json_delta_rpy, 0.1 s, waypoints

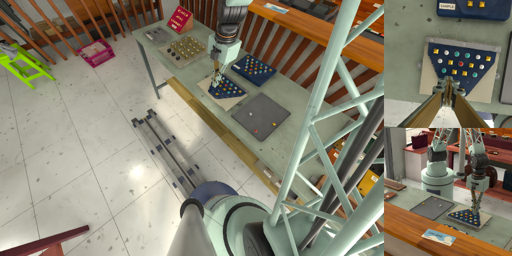R 591 424 913, 0 0 -100, -34 -94 0, 0. Camera 34 243 1457, 38 24 -89, 52 -85 0

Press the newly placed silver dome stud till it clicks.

{"arm": {"position": {"x": 0.1, "y": -0.3, "z": -6.0}}}
